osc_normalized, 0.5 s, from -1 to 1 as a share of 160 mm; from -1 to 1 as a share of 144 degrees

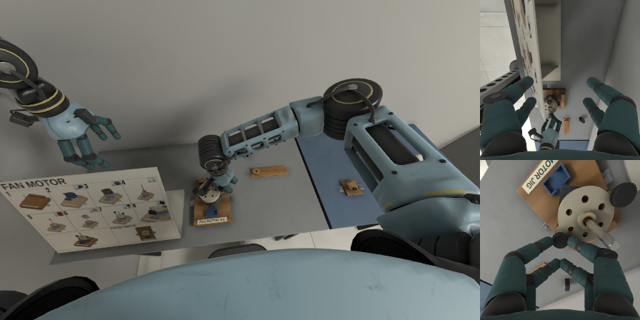R 375 16 910, 7 -6 -100, 65 76 0, 19, tips 19 -17 130, 19 18 131, -19 6 127, -19 -5 127. L 420 312 1115, 0 0 -100, 100 -3 0, 77, tips 18 47 131, 19 -47 131, -19 -47 131, -19 46 131. Base. Head -8 57. Camera 123 -8 1453, 53 -8 -84, -14 -99 0

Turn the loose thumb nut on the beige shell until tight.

[-0.065, -0.035, -0.001, -0.001, 0.000, -0.256, 0.95, -0.001, 0.019, -0.013, 0.000, -0.031, -0.022, 0.000, -0.022, -0.009, 0.000, 0.021, -0.009, 0.000, 0.000, 0.000, 0.000, 0.000, 0.000, -0.38, 0.000, 0.000, 0.000, 0.000, 0.000, 0.000, 0.000, 0.000, 0.000, 0.000, 0.000, 0.000, 0.000, 0.000, 0.000, 0.000, 0.000]
